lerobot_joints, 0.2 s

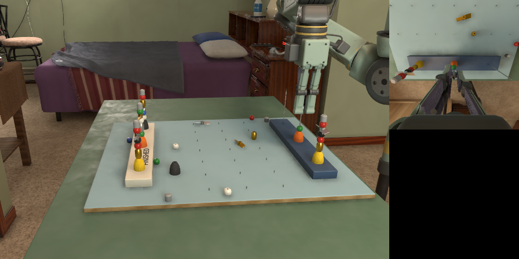R joints 66 107 -54 138 -51 99 -100, 473 46 116, 0 0 -100, 0 -100 0, 10. Torso joints 600. Base. Camera 774 783 355, -7 -93 -37, -100 8 0
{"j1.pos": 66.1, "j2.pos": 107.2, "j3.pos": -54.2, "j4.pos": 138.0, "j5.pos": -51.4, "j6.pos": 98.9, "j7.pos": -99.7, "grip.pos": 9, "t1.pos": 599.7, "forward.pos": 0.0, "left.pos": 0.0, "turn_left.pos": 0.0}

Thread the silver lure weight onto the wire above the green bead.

{"j1.pos": 66.2, "j2.pos": 105.6, "j3.pos": -57.0, "j4.pos": 140.4, "j5.pos": -54.4, "j6.pos": 97.2, "j7.pos": -99.0, "grip.pos": 7, "t1.pos": 599.8, "forward.pos": -0.1, "left.pos": 0.0, "turn_left.pos": 0.0}
